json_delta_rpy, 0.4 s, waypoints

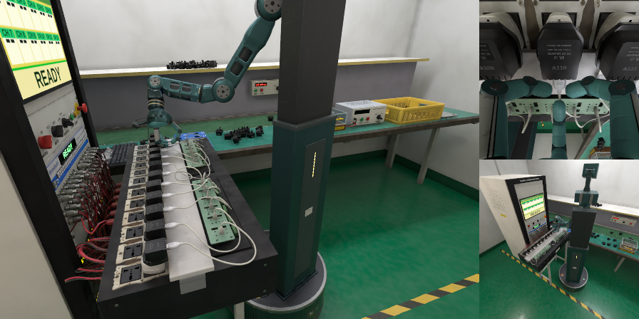R 276 370 165, -8 -20 -98, 64 -76 10, 21, tips 0 -19 137, 16 9 136, -16 9 136. Base. Camera -684 745 540, 72 -56 -41, -62 -79 -2

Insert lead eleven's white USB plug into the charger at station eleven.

{"arm": {"position": {"x": 0.5, "y": -1.3, "z": 3.3}, "grip": 0.15, "thumb": {"thumb_x": 0.0, "thumb_y": -0.7, "thumb_z": 0.0}, "index": {"index_x": 0.6, "index_y": 0.4, "index_z": 1.0}, "middle": {"middle_x": -1.1, "middle_y": 0.2, "middle_z": 0.6}}, "base": {"forward": -0.1, "left": 0.0, "turn_left": 0.0}}
